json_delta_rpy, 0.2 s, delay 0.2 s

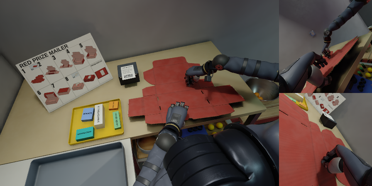R 601 -55 17, 6 6 -100, 74 67 9, 0, tips 14 48 122, 22 51 125, 4 50 124, -12 51 122, -28 53 109. L 387 91 78, 43 -35 -83, -65 52 -55, 39, tips 14 -21 124, 21 -75 125, 4 -75 125, -13 -76 122, -28 -77 109. Base. Camera 7 307 739, 66 -8 -75, -26 -96 -13

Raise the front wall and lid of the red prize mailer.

{"right": {"position": {"x": 1.9, "y": -8.5, "z": 25.6}, "rotation": {"roll": 0.3, "pitch": 0.0, "yaw": -0.5}, "thumb": {"thumb_x": -0.5, "thumb_y": -0.9, "thumb_z": 1.0}}, "left": {"position": {"x": -6.7, "y": 2.4, "z": 15.2}, "rotation": {"roll": 0.0, "pitch": 0.2, "yaw": 0.2}, "grip": 0.22, "thumb": {"thumb_x": 1.0, "thumb_y": -6.8, "thumb_z": -0.5}, "index": {"index_x": 0.0, "index_y": 5.5, "index_z": 0.0}, "middle": {"middle_x": 0.0, "middle_y": 5.5, "middle_z": 0.0}, "ring": {"ring_x": 0.0, "ring_y": 7.4, "ring_z": 0.0}, "little": {"little_x": 0.0, "little_y": 7.3, "little_z": 0.0}}}
